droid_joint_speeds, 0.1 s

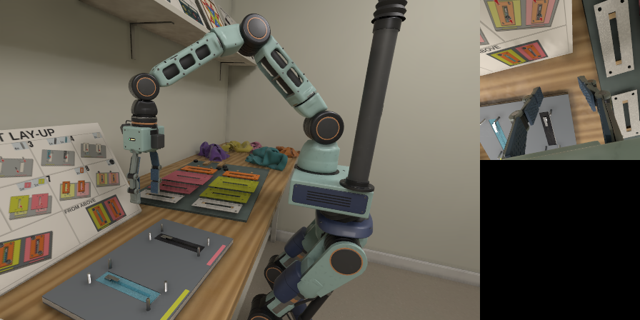R joints -17 40 26 89 -20 55 48, 478 322 95, 0 2 -100, 2 -100 -2, 72. Torso joints 335. Base. Camera 47 845 359, 29 -93 -24, -95 -31 6

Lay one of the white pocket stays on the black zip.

[0.43, -0.10, -0.03, 0.15, 0.04, -0.06, -0.47, 0.48, 0.000, 0.000, 0.000, 0.00]
